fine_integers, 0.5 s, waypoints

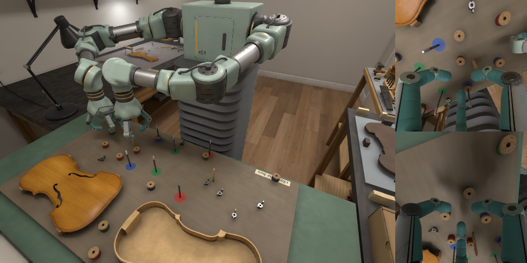R 453 -316 887, 1 0 -100, -69 72 0, 40, tips 0 -28 132, 25 14 132, -24 14 132. L 459 -148 930, -1 0 -100, -2 -100 0, 40, tips 0 28 132, 24 -14 133, -24 -14 133. Base. Camera 848 338 1392, -69 -38 -62, -48 88 0
45270,-31647,88701,-11674,29103,-15,4041,0,-2810,13249,2452,1414,13239,-2434,1426,13243,45882,-14846,93039,-31405,287,98,4016,0,2831,13244,2426,-1420,13290,-2417,-1376,13257,0,0,0

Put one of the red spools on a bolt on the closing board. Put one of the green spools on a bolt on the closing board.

42841,-33358,88426,-11669,29165,19,4053,0,-2868,13252,2445,1365,13227,-2448,1424,13235,46791,-15061,88428,-31264,-2704,14,4002,0,2749,13249,2415,-1416,13298,-2361,-1398,13255,-2,-1,0
